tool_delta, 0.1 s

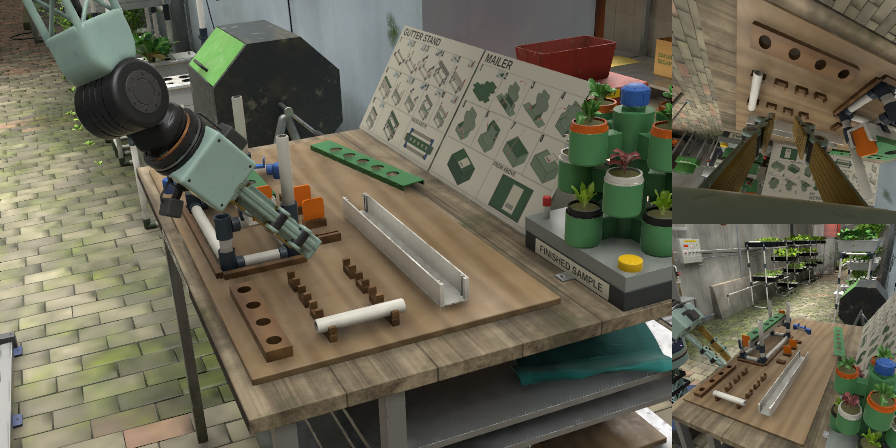R -94 477 1073, 54 75 38, -56 -2 83, 38. Base. Camera 628, -3 39 92, 100 7 0

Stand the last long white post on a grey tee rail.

R522460514513509513500
